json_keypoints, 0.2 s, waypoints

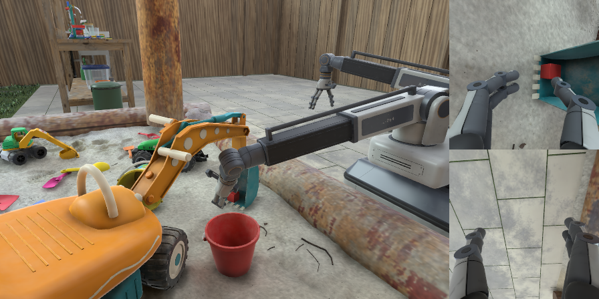R 670 21 268, 0 0 -100, 0 100 0, 126, tips 0 -75 146, 12 74 147, -12 74 147. L 286 802 60, 54 -15 -83, 42 -81 41, 54, tips 0 56 148, 12 -16 144, -12 -15 144. Camera -559 1191 601, 85 -39 -35, -42 -91 0
{"right": {"points": [669.7, 20.7, 387.8, 669.6, -52.5, 267.9, 669.6, 93.6, 267.7], "thumb": [0.0, -74.9, 145.6], "index": [11.5, 73.6, 146.7], "middle": [-11.5, 73.6, 146.7]}, "left": {"points": [222.0, 819.7, 159.8, 302.1, 772.0, 75.6, 270.9, 832.1, 44.7], "thumb": [0.0, 55.9, 148.0], "index": [11.5, -16.0, 143.8], "middle": [-11.5, -15.3, 143.7]}}

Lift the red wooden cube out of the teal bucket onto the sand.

{"right": {"points": [669.8, 20.2, 388.6, 669.7, -53.0, 268.7, 669.7, 93.1, 268.5]}, "left": {"points": [222.5, 819.2, 159.8, 302.1, 773.1, 75.0, 272.1, 830.0, 45.4], "thumb": [0.0, 59.3, 147.9], "index": [11.5, -9.0, 142.7], "middle": [-11.5, -8.2, 142.6]}}
